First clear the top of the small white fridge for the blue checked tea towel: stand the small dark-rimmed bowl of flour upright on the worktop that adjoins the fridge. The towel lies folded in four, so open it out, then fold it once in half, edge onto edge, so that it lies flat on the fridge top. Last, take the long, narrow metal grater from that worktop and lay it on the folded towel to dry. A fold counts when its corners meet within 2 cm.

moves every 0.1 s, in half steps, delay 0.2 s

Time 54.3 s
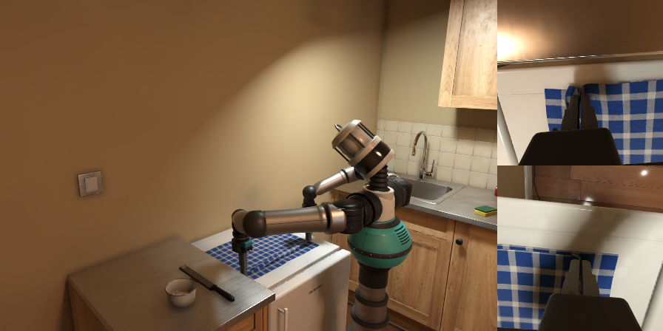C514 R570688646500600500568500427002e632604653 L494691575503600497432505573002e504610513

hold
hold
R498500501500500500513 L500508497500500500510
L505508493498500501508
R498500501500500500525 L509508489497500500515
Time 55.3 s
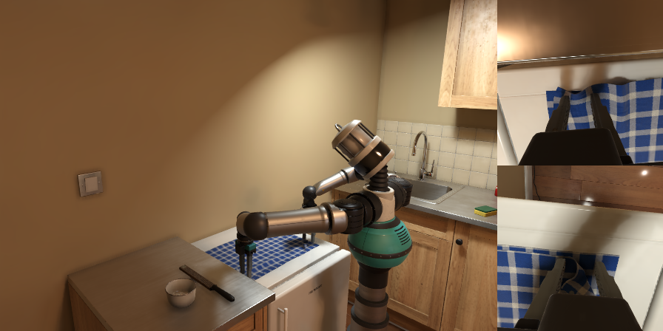C514 R570688646500600500568500427044e632604653 L496691573499600501432499573029e505609508

L508502491499500498505
R503502497 L506492492
R506504492 L505480496
R515502484 L503468500
R523500475 L500460503
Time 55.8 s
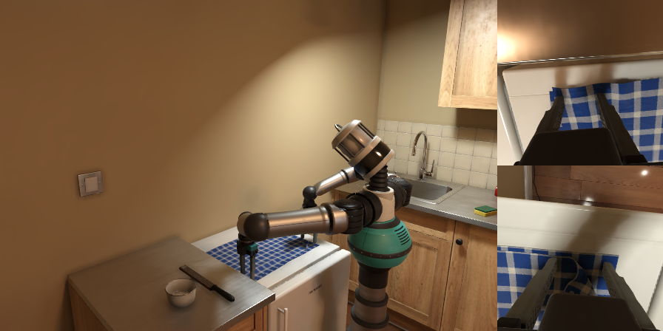C514 R570689646500600500568500427062e632604653 L498690571500600500432500573043e505609506

R533500465 L495456504
R541500456 L494454505
R544500453 L491448511
R541500456 L491448511
R533500465e518494500 L494466508
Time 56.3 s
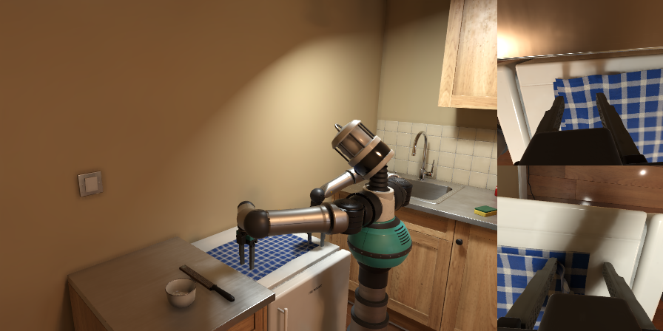C514 R578689637500600500568500427062e638604653 L497678572500600500432500573043e506606504

R521498476 Le500490506
R511488488
R503478497 L498500501
R498460501 L500500500
R495444504
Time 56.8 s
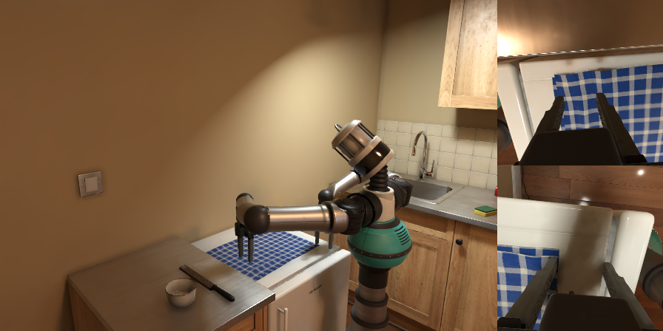C514 R585687630500600500568500427062e643602653 L496672573500600500432500573043e505603505

R495432507
R494432508
R495456504
hold
R498498501
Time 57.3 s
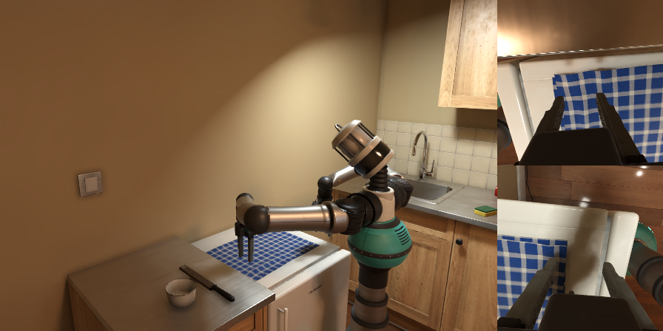C514 R584672632500600500568500427062e646596653 L496672573500600500432500573043e505603505

hold
R500496500 L499492498500502500503
R505474496 L494444487502518499500
R509450492 L488398474503534500500
R512438489 L483400462501544502500
